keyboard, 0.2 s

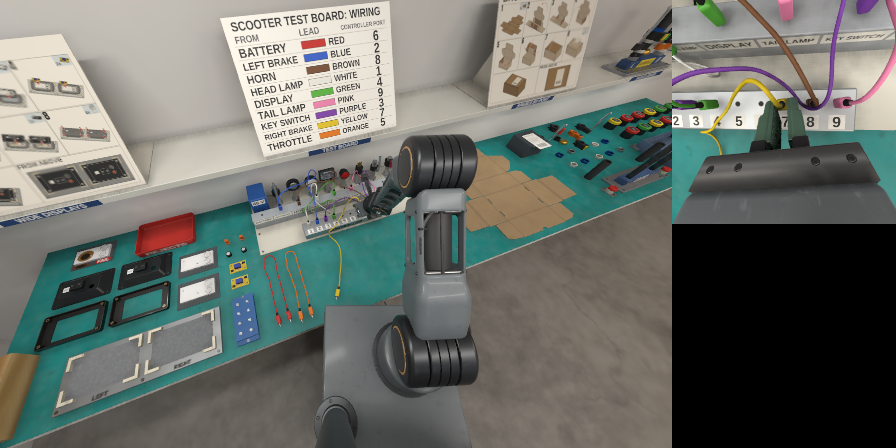R 98 686 556, -27 82 51, 88 0 47, 12. Base. Head 0 55. Camera 1559, 0 82 57, 100 0 0

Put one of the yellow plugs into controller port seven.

> f9 x12
